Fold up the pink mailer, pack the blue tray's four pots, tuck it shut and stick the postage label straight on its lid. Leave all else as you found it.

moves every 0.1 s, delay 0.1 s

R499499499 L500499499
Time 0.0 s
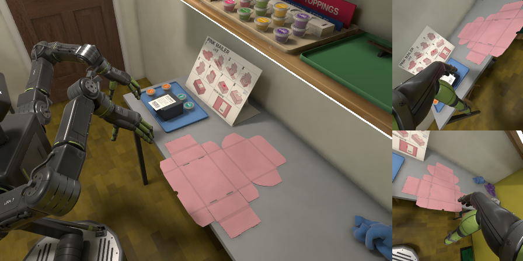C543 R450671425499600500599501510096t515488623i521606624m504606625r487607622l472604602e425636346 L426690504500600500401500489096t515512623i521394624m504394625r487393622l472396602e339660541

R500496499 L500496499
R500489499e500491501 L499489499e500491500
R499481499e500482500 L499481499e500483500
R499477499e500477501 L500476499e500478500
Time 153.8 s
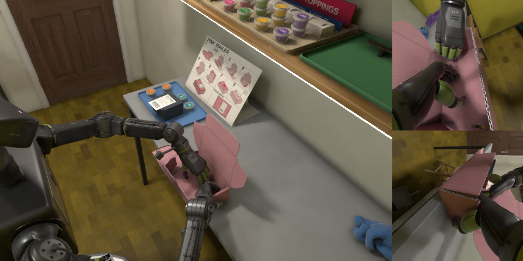C543 R521739409568566530447518583012t516532623i521560624m504560624r488558621l473561609e487705304 L499740434501600500420501560053t515488624i521418625m504421625r487419622l473417609e411699471

R503520498503499499500t501502500 Li500504500
R503520498503499498500t501503500
Rt501504500 Lm500500501
Rt501505500
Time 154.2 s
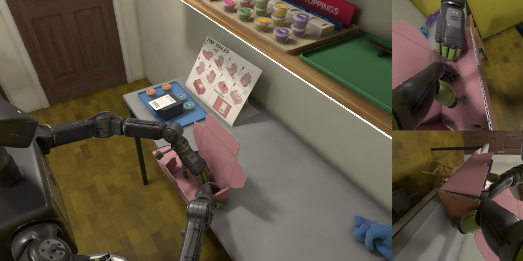C543 R521740409567568531446514583014t516531624i521559625m504560624r488558621l473561609e487706304 L499740434501600500420501560053t514487624i521418625m504421625r487419622l473417609e411699471

Lt501497500
Rt501505499 Lt501498500i500504500
R504520498505498498500t501506499
R504520497507498499500 Lm500499500
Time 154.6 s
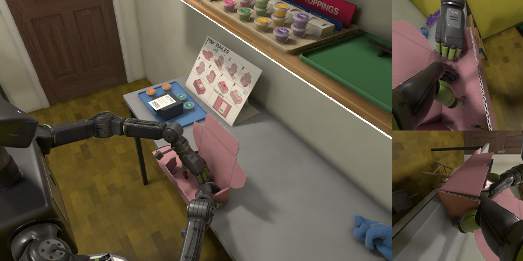C543 R521740409566568531446514583013t516532624i521559625m504560624r488558621l473561609e487706304 L499740434501600500420501560053t514488624i521418625m504421625r487419622l473417609e411699471

R504521496508499499500t501507498
R505522496508498500500t501508498
hold
R505521495t502504498i500506500m500505500r500507500l500507500
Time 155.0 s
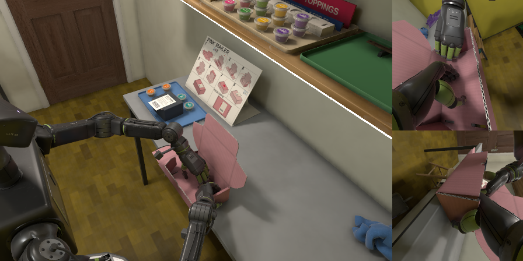C543 R521740409563569534448506585015t515530625i521559625m504560624r488558621l473561609e486706302 L499740434501600500420501560053t514487624i520417625m504420625r487419622l473417609e411699471

R505517495504496497500t502499498i500509500m500509501r500512500l500512500 Lt501497500m500501500
R504511495503496499500t501498498i500509500r500511500l500509500
R504506495t501497499m500505501l499505500
R505500496503496499500t500496501l499502500
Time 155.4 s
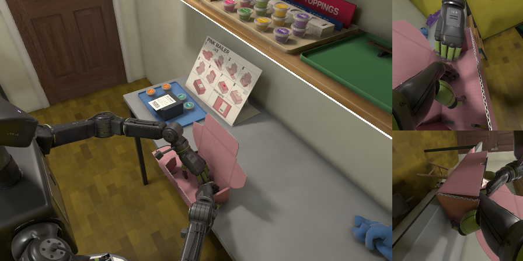C543 R521740409563570533448506585025t516528623i521569625m504569625r488570621l473571609e486706302 L499740434501600499420501560053t515487623i521417625m504420625r487419622l473417609e411699471

R504495496503496500500t500496501 Lt500497501
R503492497t499497501
R501494499502497500500
hold
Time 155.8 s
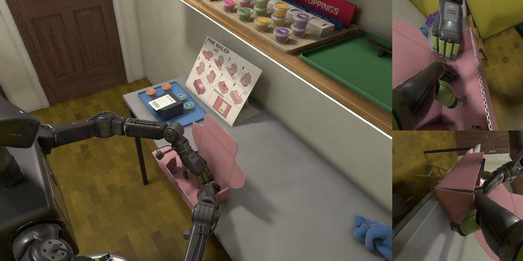C543 R522737408561570536445505584031t516524624i521570625m504570625r488571621l472573609e487704300 L500740434501600500420501560054t515489624i521420625m504421625r487419622l473417609e411699471

hold
Lt500494500
R500500501
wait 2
R500500502
hold
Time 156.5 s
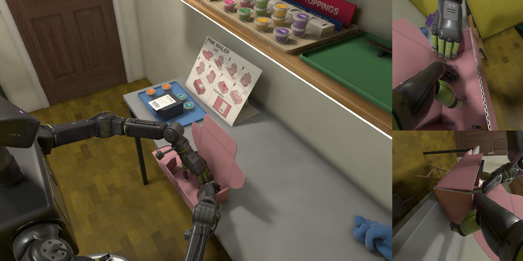C543 R522737408561570537444504583031t515523624i521570625m504570625r488571621l472573609e487704300 L499740434501600500420501560054t515489624i521419625m504421625r487419622l473417609e411699471

hold
hold
R495492497500500502500t500494500i500507500m500506500r500506500l500506500 L494508503500499501500t500496500
R490483494500500503500 L492500503500498501500t500498500i500500501m500497500r500499500l500498500e494498506
